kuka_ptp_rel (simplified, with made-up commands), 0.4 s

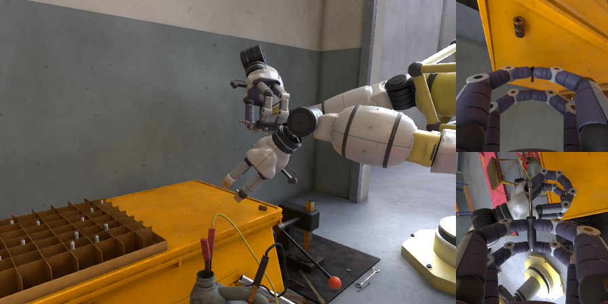R joints 72 55 -20 104 100 -94 139, 784 -404 561, 23 63 -74, -7 -75 -66, 8, tips 30 -17 208, 29 16 209, -29 18 209, -29 -18 209. L joints 92 -15 -69 54 -120 55 99, 911 -423 357, 31 -62 -72, 83 54 -11, 2, tips 30 14 211, 29 -13 211, -29 -9 208, -29 10 208. Torso joints 75. Camera 1464 440 675, -51 -84 -18, -85 52 1

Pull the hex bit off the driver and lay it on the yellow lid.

R: GRIP(0.0)
L: PTP_REL {A1 -1.80, A2 0.33, A3 -2.67, A4 2.96, A5 -2.87, A6 -0.04, A7 1.94}
L: GRIP(0.0)
L: SET_thumb({thumb_x 0.0, thumb_y 21.9, thumb_z 16.0})
L: SET_index({index_x 0.0, index_y -32.5, index_z 26.8})
L: SET_middle({middle_x 0.0, middle_y -28.5, middle_z 22.7})
L: SET_ring({ring_x 0.0, ring_y 29.1, ring_z 23.7})
